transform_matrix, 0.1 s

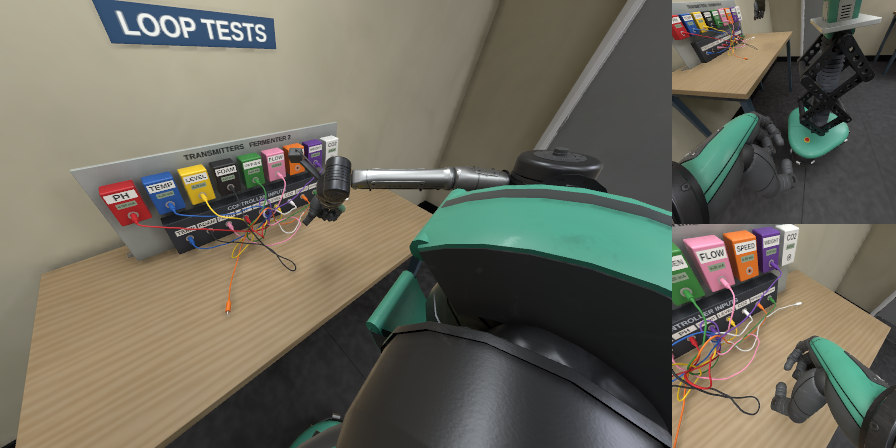R 422 -417 172, 37 27 -89, 26 -95 -19, 11, tips 18 29 107, 18 65 108, 7 44 74, -10 40 66, -22 39 59. L 200 533 85, -48 -17 -86, -31 95 -1, 12, tips 18 -28 106, 18 -66 108, 6 -44 74, -10 -41 66, -22 -39 60. Base. Head -52 37. Camera 88 -70 560, 45 -63 -64, -78 -62 6
right matrix: 0.894 0.255 0.368 0.422 0.159 -0.949 0.273 -0.417 0.419 -0.185 -0.889 0.172; gripper: 0.011; thumb: 0.018 0.029 0.107; index: 0.018 0.065 0.108; middle: 0.007 0.044 0.074; ring: -0.010 0.040 0.066; little: -0.022 0.039 0.059
left matrix: -0.819 -0.313 -0.481 0.200 -0.264 0.950 -0.167 0.533 0.510 -0.010 -0.860 0.085; gripper: 0.012; thumb: 0.018 -0.028 0.106; index: 0.018 -0.066 0.108; middle: 0.006 -0.044 0.074; ring: -0.010 -0.041 0.066; little: -0.022 -0.039 0.060
base: 0.000 0.000 0.000
head: -0.902 0.644

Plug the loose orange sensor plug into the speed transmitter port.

right matrix: 0.894 0.255 0.369 0.421 0.159 -0.949 0.271 -0.415 0.419 -0.183 -0.889 0.173; index: 0.018 0.064 0.108; middle: 0.007 0.044 0.073; little: -0.021 0.039 0.059
left matrix: -0.820 -0.313 -0.480 0.199 -0.264 0.950 -0.168 0.535 0.509 -0.011 -0.861 0.085; thumb: 0.018 -0.027 0.106; index: 0.018 -0.065 0.108; middle: 0.006 -0.043 0.074; ring: -0.010 -0.041 0.065; little: -0.021 -0.039 0.060
base: -0.012 -0.036 -0.098
head: -0.900 0.644
